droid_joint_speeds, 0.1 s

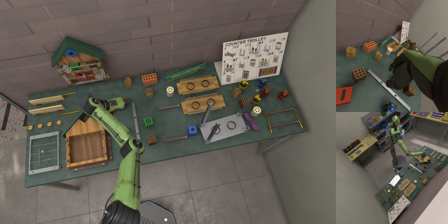R joints 28 48 70 -112 100, 422 -622 202, 2 -9 -100, -60 -80 6, 29, tips 15 25 124, 23 70 126, 6 69 125, -10 40 66. Torso joints 747. Base. Camera -59 -278 1381, 17 -34 -92, -90 -44 -1

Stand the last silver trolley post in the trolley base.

[-0.24, -0.10, -0.33, 0.03, 0.44, 0.69, 0.000, 0.000, 0.000, 0.000, 0.000, 0.000, 0.000, 0.000, 0.000, 0.000, 0.000, 0.000, 0.000, 0.000, 0.000, 0.00]
